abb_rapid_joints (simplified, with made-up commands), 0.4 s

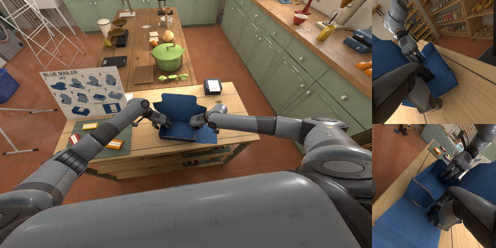R joints 34 56 -71 102 65 -29 -28, 491 -124 800, 12 -4 -99, 25 97 -1, 0, tips 16 37 123, 24 49 124, 6 51 124, -13 53 120. L joints 33 33 -46 82 82 -68 -70, 514 84 814, 0 -1 -100, 20 98 -1, 42, tips 17 -19 123, 26 -76 125, 6 -79 124, -15 -77 121. Torso joints 753. Head -8 59. Camera 116 -9 1493, 51 -7 -86, -14 -99 0
T_ROB_R: MoveAbsJ [34.4,55.7,-71.4,102.4,64.9,-29.4,-28.0], v10, fine, tool0;
T_ROB_R: g_MoveTo 0.0;
T_ROB_R: Set_thumb [16.1,36.6,122.8];
T_ROB_R: Set_index [23.6,48.9,124.4];
T_ROB_R: Set_middle [5.6,50.8,124.1];
T_ROB_R: Set_ring [-13.1,52.6,119.7];
T_ROB_L: MoveAbsJ [32.8,33.2,-46.4,81.6,81.6,-67.7,-69.9], v10, fine, tool0;
T_ROB_L: g_MoveTo 42.4;
T_ROB_L: Set_thumb [16.5,-18.6,123.2];
T_ROB_L: Set_index [26.2,-76.3,124.9];
T_ROB_L: Set_middle [5.6,-78.8,124.4];
T_ROB_L: Set_ring [-15.3,-77.4,121.2];
Set_torso [753.4];
Set_head [-8.0,58.8];

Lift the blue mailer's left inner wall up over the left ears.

T_ROB_R: MoveAbsJ [34.4,55.4,-71.6,101.7,65.1,-29.3,-28.4], v10, fine, tool0;
T_ROB_R: Set_thumb [22.7,73.9,102.3];
T_ROB_R: Set_index [21.6,25.0,111.3];
T_ROB_R: Set_middle [5.6,39.2,117.4];
T_ROB_R: Set_ring [-13.1,50.3,118.8];
T_ROB_L: MoveAbsJ [33.0,32.4,-46.7,79.7,81.6,-67.3,-71.0], v20, fine, tool0;
T_ROB_L: g_MoveTo 38.4;
T_ROB_L: Set_thumb [16.7,-23.3,123.2];
T_ROB_L: Set_index [26.3,-76.4,124.8];
T_ROB_L: Set_middle [5.6,-78.7,124.7];
T_ROB_L: Set_ring [-15.5,-77.0,121.1];
